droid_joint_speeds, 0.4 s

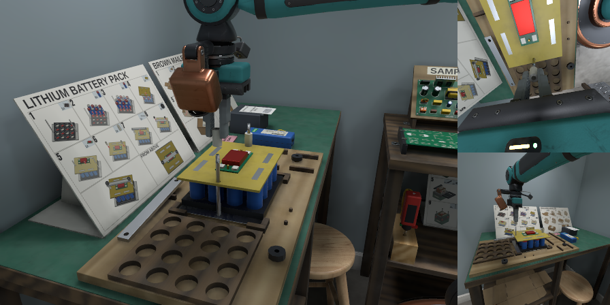R joints -18 -4 100 0 85 -79, 587 166 1006, 0 0 -100, -99 -11 0, 16. Camera 289 711 1217, 42 -83 -38, -90 -45 -1

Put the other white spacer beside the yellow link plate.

[0.00, 0.00, 0.05, 0.00, -0.05, 0.00, 0.89]
